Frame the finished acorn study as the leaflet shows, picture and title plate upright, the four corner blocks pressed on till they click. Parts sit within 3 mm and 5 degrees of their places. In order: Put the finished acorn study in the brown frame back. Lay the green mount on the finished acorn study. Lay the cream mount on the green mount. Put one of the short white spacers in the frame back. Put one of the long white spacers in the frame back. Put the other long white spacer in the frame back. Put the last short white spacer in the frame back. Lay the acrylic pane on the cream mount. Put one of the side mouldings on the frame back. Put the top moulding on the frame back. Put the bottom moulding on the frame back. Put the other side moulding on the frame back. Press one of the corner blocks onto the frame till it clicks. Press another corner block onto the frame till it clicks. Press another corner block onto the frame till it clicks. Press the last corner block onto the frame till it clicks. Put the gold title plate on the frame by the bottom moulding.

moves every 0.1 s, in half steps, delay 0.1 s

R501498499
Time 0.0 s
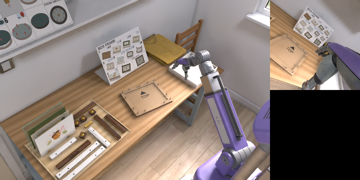C547 R583771543500600500441500580093t515490622i521603619m504605623r487605619l472601598e611735504

R503496500
R503488500e499490501
R501478501e500478500
R500466500e499468501
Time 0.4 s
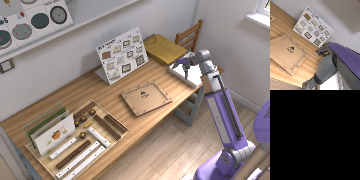C547 R583769543500600500441500580093t515490622i521603619m504605623r487605619l472601598e611734504

R501456499e500458500
R501446499e500448500
R503442500e500444500
R503444500e500446500
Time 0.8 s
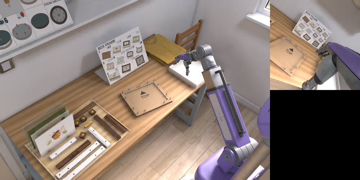C547 R583760543500600500441500580093t515490622i521603619m504605623r487605619l472601598e611725504

R503450500e500452500
R500456500e499456499
R500456500e499456499
R501454499e500456500
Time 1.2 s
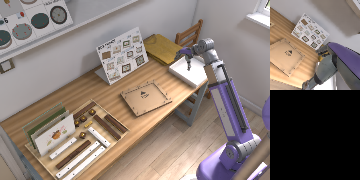C547 R583750543500600500441500580093t515490622i521603619m504605623r487605619l472601598e611715504

R503452500e500454500
R503452500e500454500
R503456500e500458500
R501462499e500464500
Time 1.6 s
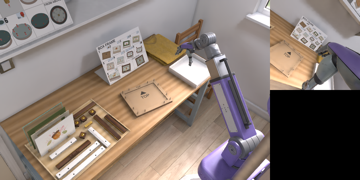C547 R583740543500600500441500580093t515490622i521603619m504605623r487605619l472601598e611706504

R500464500e500464500
R501460501e500462503
R503458500e503458500
R503456500e501458501
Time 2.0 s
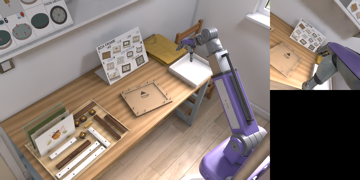C547 R583733543500600500441500580093t515490622i521603619m504605623r487605619l472601598e611698504

R501456499e500456500
R501454499e500456500
R501454499e500456500
R503462500e500462500
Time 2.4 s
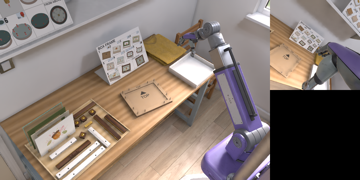C547 R583724543500600500441500580093t515490622i521603619m504605623r487605619l472601598e611689504

R501472501e503470500
R501482501e501482501
hold
hold
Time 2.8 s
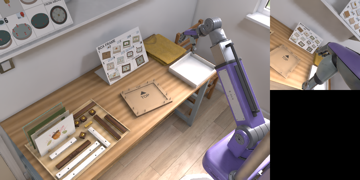C547 R583719543500600500441500580093t515490622i521603619m504605623r487605619l472601598e611683504

R501498499
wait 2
R503490500t500501500i500499500m500499500r500499500l500499500
R503480500t500505500i500496501m500495500r500495500l500497502
R503476500t500508500i500493502m500492500r500492500l500495503
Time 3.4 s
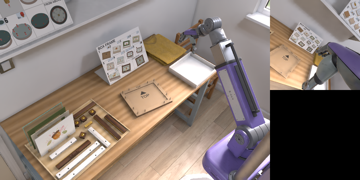C547 R583718543500600500441500580093t515490622i521603619m504605623r487605619l472601599e611682504

R501478499t500510500i500491503m500490500r500490500l500493504
R501486499t500511500m500489500r500490500l501493503
Rt500511500i500494501m500489500r500489500l501493503
Rt500511500i500494501m500489500r500489500l501492503
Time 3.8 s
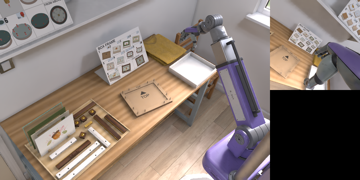C547 R583714543500600500441500580078t515501622i521594622m504594623r488594620l472594602e611679504

Rt500509500i500492501m500489500r500489500l500493503
Rt500507500i500490501m500488500r500489500l500492502
Rt500505500i500489500m500488500r500489500l500491502
R503498500t500505500i500488500m500488500r500489500l500490502
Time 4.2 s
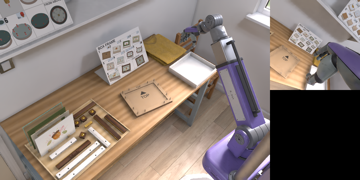C547 R583714543500600500441500580055t515513622i521585623m504580623r488581620l472585606e611679504

R503496500t500505500i500490500m500489500r500489500
Rt500507500i500490500m500489500r500489500l500493501
R503498500t500507500i500490500m500494500r500494500l500492500
Rt500508500i500494500m500496500r500495500
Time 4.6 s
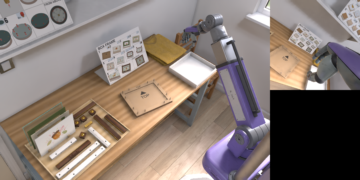C547 R583714543500600500441500580035t515519622i521572623m504566623r488567620l472575608e611679504

Rt500509500i500494500l500495500
Rt500505500i500496500l500495500
Rt500506500
Rt500503499
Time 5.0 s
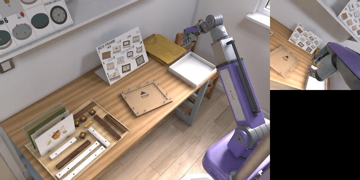C547 R583714543500600500441500580020t515528622i521564623m504562623r488562620l472567608e611679504

Rt500509497i500496499m500498499 B502502500
Rt500503500i500499500m500500499 B509510500
Rt500505499i500497499m500499499 B518520500
Rt501507498i500496499m500498499 B526529500
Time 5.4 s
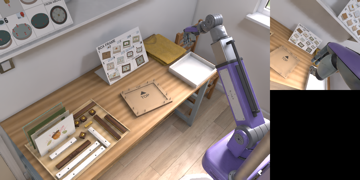C547 R582714543500600500441500580011t515535621i521560622m504561622r488562620l472564608e609679504

Rt501510496i500494499m500497499 B532537500
Rt501507497i500497499 B538543500
Rt499493502i500505501m500502501 B541546500
Rt499491504 B540545500
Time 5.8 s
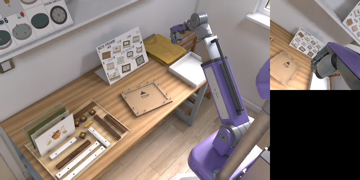C547 R561714544500600500441500580000t516543618i521556621m504559621r488562620l472564608e589679506

B539544500
B535539500
Rt500499500 B528531500
B519522500
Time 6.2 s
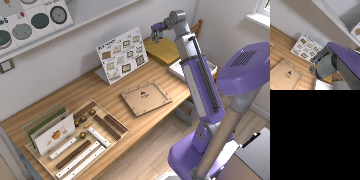C547 R535714547500600500441500580012t515534622i521561623m504561623r488562620l472564608e564679508

B510512500
hold
hold
hold
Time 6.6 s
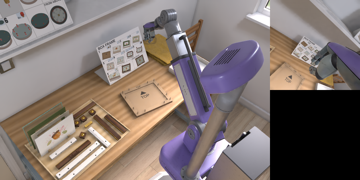C547 R528714548500600500441500580013t515534622i521562623m504561623r488562620l472564608e557679509

hold
hold
hold
R488510495499500504500
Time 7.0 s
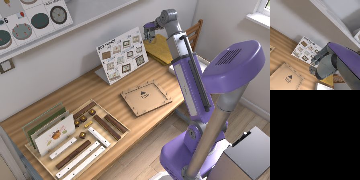C547 R528714548500600500441500580013t515534622i521562623m504561623r488562620l472564608e556679509

R471522488495498509500
R449540479491496516500
R432554474487496523500
R417568467483494528500
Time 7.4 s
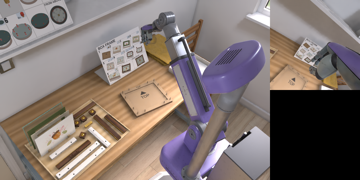C547 R522719545494600497440499580013t515534622i521562623m504561623r488562620l472564608e554683508

R411574461483494531500
R408578456482494532500
R410578454479494532500
R408580453479494532500
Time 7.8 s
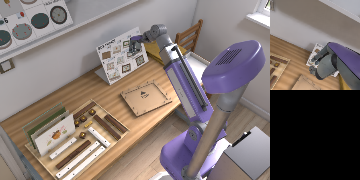C547 R503733537476596485437497577013t515534622i521562623m504561623r488562620l472564608e548699507

R412582451479494532500
R414584450476494533500
R416584450476494533500
R416586447476494533500
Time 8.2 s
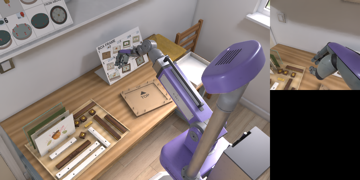C547 R484750527458585469434495575013t515534622i521562623m504561623r488562620l472564608e540718504

R419588444475494531500
R423590445472494531500
R426592445472494531500
R427594443472494531500
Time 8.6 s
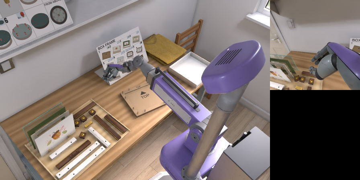C547 R467768515443567452432494573013t515534622i521562623m504561623r488562620l472564608e532740501

R430596443469494532500
R430602443468494533500
R433604443466494532500
R437608444465492530500
